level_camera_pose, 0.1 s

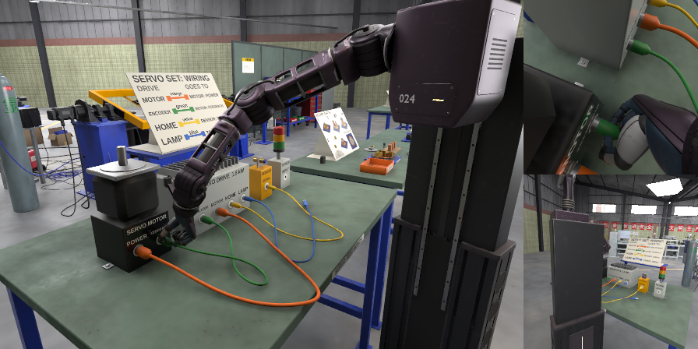R -258 427 768, -68 69 -26, 45 67 60, 7, tips 13 25 91, 15 52 93, 5 38 53, -8 36 47, -18 35 43. Base. Camera 471, 0 29 96, 100 1 0
R435607442432569474545567560007t500500500i500500500m500500500r500500500l500500500 B500500500

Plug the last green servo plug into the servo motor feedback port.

R436607442433569472543567561000t504521487i506475482r500499500l500499501
